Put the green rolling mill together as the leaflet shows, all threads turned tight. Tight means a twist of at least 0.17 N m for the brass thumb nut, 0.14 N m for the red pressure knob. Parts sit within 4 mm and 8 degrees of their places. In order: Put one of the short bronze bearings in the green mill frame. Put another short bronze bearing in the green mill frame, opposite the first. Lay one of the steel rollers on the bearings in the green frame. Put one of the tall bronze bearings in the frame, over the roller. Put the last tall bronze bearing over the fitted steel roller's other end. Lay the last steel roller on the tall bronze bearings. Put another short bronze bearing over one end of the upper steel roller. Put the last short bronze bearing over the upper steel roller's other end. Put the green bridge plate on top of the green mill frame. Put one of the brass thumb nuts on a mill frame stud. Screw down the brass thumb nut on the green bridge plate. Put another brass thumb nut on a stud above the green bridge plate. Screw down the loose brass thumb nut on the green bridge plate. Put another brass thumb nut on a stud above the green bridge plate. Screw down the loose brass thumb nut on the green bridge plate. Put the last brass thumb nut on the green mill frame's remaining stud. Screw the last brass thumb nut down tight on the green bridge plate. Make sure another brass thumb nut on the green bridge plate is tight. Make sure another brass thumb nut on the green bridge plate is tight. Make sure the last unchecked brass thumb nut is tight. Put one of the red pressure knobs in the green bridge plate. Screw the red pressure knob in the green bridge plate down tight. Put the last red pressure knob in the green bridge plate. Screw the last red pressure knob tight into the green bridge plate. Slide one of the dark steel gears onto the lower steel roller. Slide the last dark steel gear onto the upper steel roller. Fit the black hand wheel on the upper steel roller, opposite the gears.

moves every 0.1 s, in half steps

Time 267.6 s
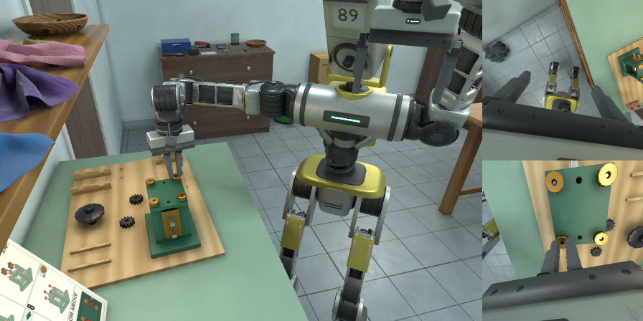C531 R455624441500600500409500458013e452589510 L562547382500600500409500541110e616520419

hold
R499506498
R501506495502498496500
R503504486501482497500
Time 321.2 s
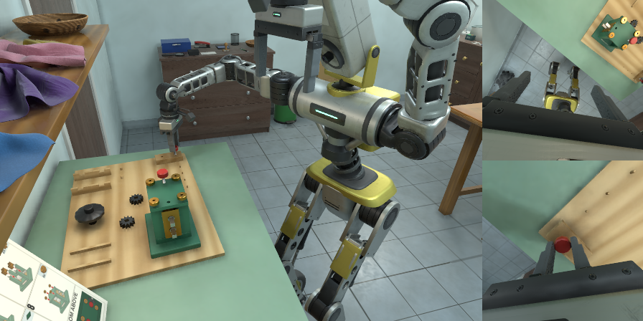C531 R437651528500600500481500402029e491588576 L519547400500600500437500578110e585520409

hold
R500496500
R500476500
R501452497500494500500
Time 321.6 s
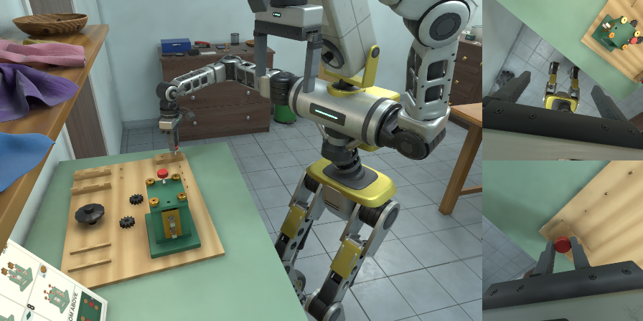C531 R437649528500600500481500402029e491588576 L519547400500600500437500578110e585520409

R502432480500458500500
R505420457500422500500
R509422434502402499500
R512428416502394499500
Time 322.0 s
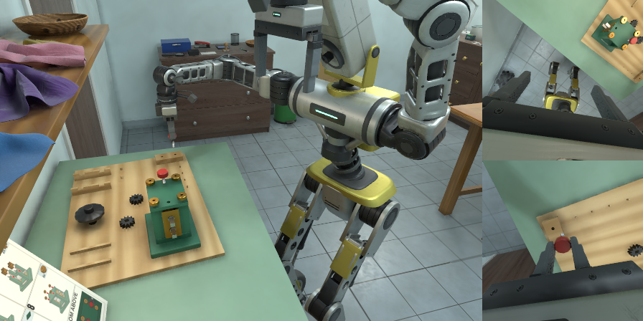C531 R439633519500600500532500405029e486588572 L519547400500600500437500578110e585520409

R516436406499392498500e446490446
R515442402499392498500e447480441 Le503496498
R516448399500392500500e448478433
R516450399500392500500e451478427
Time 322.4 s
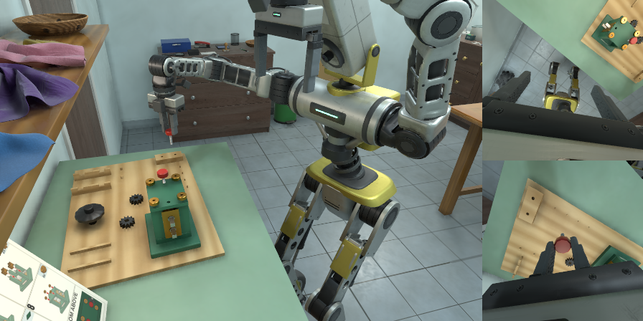C531 R442619498500600501592500460029e474584559 L519547400500600500437500578110e585519409

R516456396499392498500e455478422
R515460395499392498500e460474415
R516464392499392498500e465474409
R518468391497392499500e474466408
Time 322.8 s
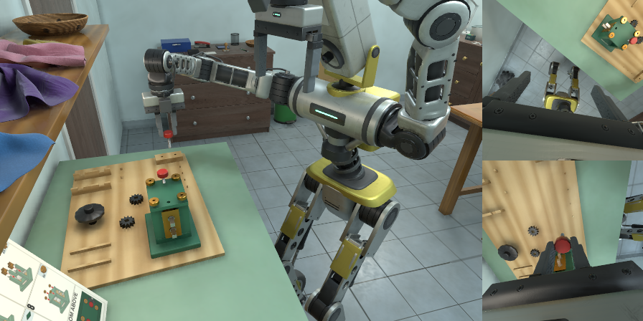C531 R446610474501600501591499541029e465579539 L519547400500600500437500578110e585520409

R517474389498392501500e485458411
R515478390498392501500e492458402
R517484389500392500500e498472401
R518490388497392499500
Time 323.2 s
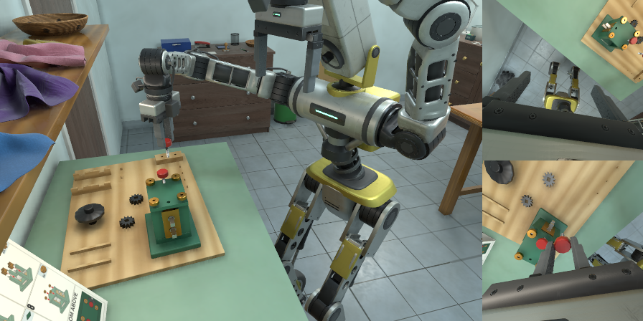C531 R449605453500600501540499591029e463570517 L519547400500600500437500578110e585520409

R518496388497390499500
R517504389498390501500
R516520392498394501500
R514534405500400500500
